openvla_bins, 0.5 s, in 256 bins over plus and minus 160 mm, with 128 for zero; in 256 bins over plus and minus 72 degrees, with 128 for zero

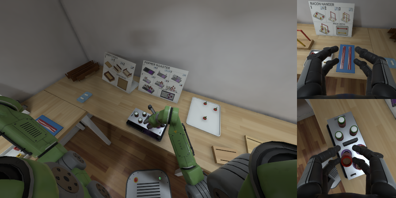R 11 144 655, -34 28 90, 74 -51 44, 27, tips 19 -21 146, 18 22 146, -18 22 147, -18 -22 147. L -700 71 498, -76 14 64, 38 -70 60, 40, tips 18 28 147, 18 -28 147, -18 -28 147, -18 28 147. Base. Camera 738, 0 -65 -76

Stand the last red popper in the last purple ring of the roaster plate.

128 135 136 128 128 128 56 128 128 128 128 128 128 128 128 128 128 129 127 128 128 128 128 128 128 81 128 128 128 128 128 128 128 128 128 128 128 128 128 128 128
